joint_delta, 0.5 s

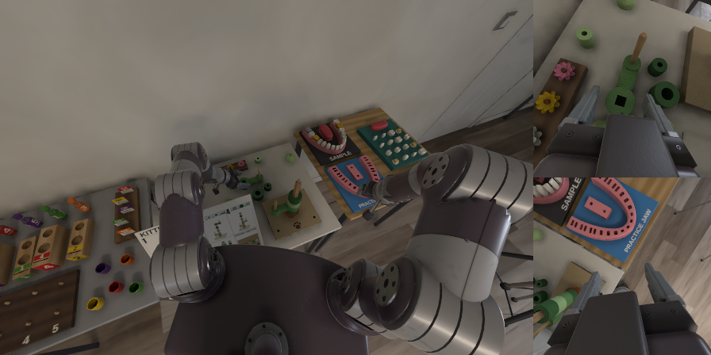R joints 21 -8 64 99 77 0 -78, 410 -323 288, 40 -16 -90, -35 -94 1, 78. L joints 20 77 23 63 -89 -40 24, 550 214 62, 44 -53 -73, -78 -63 -1, 78. Torso joints 799. Base. Head 8 57. Camera 12 11 942, 54 8 -84, 15 -99 0

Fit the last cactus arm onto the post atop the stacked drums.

L497524498481510502497500 B500500500
